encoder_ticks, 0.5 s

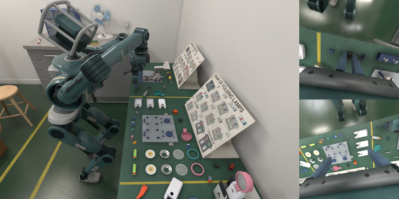R joints 136 26 -104 90 -49 97 -118, 406 -93 284, 0 0 -100, 0 100 0, 110. L joints 111 49 -115 124 96 -75 71, 368 185 25, 0 0 -100, 1 100 0, 16. Torso joints 263. Base. Camera 411 -849 695, 5 79 -61, 100 -3 4
3595,2343,861,3078,1488,3155,704,110,3313,2610,736,3461,3144,1192,2851,16,263,0,0,2048

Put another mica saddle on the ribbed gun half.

3595,2343,861,3078,1488,3155,704,110,3310,2611,735,3462,3140,1194,2852,13,263,0,0,2048
